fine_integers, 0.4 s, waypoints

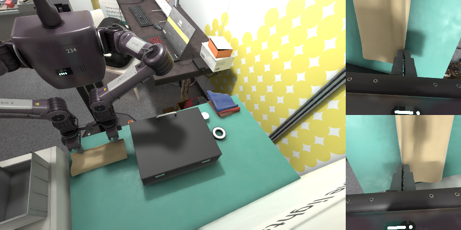R 382 -88 39, 21 -6 -98, 98 0 21, 2. L 382 85 39, 21 0 -98, -98 0 -21, 2. Base. Camera 846 170 848, -52 25 -82, 37 93 6
38170,-8837,3893,20899,20736,1654,176,38153,8543,3853,-21076,21176,-2192,174,0,0,0

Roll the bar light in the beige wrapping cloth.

38373,-8878,1853,20961,20840,1525,0,38387,8544,1880,-21046,21145,-2275,0,3,10,-3
